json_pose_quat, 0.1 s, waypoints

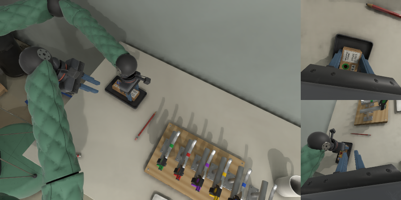R 655 -164 238, 67 -20 -72, -46 -86 -19, 22. L 824 -127 22, 11 -15 -98, -80 -60 0, 50. Camera 641 -571 876, 26 40 -88, 92 -37 10
{"right": {"position": [0.655, -0.164, 0.238], "rotation": [0.001, 0.889, -0.261, 0.376], "gripper": 0.022}, "left": {"position": [0.824, -0.127, 0.022], "rotation": [0.043, 0.889, -0.447, 0.085], "gripper": 0.050}}

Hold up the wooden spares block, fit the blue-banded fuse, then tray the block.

{"right": {"position": [0.656, -0.165, 0.238], "rotation": [0.007, 0.888, -0.258, 0.381]}, "left": {"position": [0.824, -0.126, 0.019], "rotation": [0.042, 0.890, -0.446, 0.084], "gripper": 0.040}}
